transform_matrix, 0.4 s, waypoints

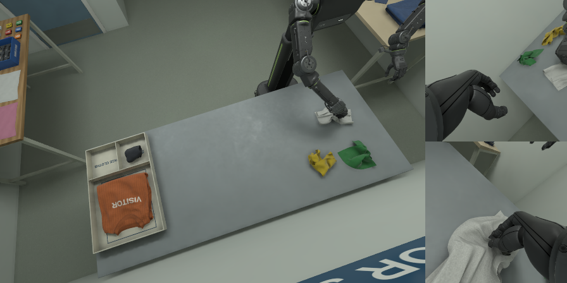R 559 -23 18, 0 1 -100, 3 100 1, 0, tips 13 34 105, 18 43 106, 2 40 106, -10 38 102, -23 40 92. L 496 241 202, 31 -5 -95, -94 14 -31, 30, tips 13 -18 105, 17 -61 105, 3 -61 105, -10 -61 102, -23 -63 92. Base. Camera 945 -894 1187, -35 3 -93, 28 96 -7
right matrix: -0.999 0.034 -0.002 0.559 0.034 0.999 0.014 -0.023 0.002 0.014 -1.000 0.018; gripper: 0.000; thumb: 0.013 0.034 0.105; index: 0.018 0.043 0.106; middle: 0.002 0.040 0.106; ring: -0.010 0.038 0.102; little: -0.023 0.040 0.092
left matrix: -0.147 -0.941 0.305 0.496 -0.989 0.138 -0.050 0.241 0.004 -0.309 -0.951 0.202; gripper: 0.030; thumb: 0.013 -0.018 0.105; index: 0.017 -0.061 0.105; middle: 0.003 -0.061 0.105; ring: -0.010 -0.061 0.102; little: -0.023 -0.063 0.092
base: 0.000 0.000 0.000

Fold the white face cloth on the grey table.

right matrix: -0.999 0.035 -0.002 0.559 0.035 0.999 0.014 -0.023 0.002 0.014 -1.000 0.040; thumb: 0.020 0.078 0.074; index: 0.014 0.017 0.091; middle: 0.006 0.026 0.097; ring: -0.010 0.039 0.102
left matrix: -0.147 -0.941 0.305 0.496 -0.989 0.138 -0.050 0.241 0.005 -0.309 -0.951 0.203; little: -0.023 -0.062 0.092
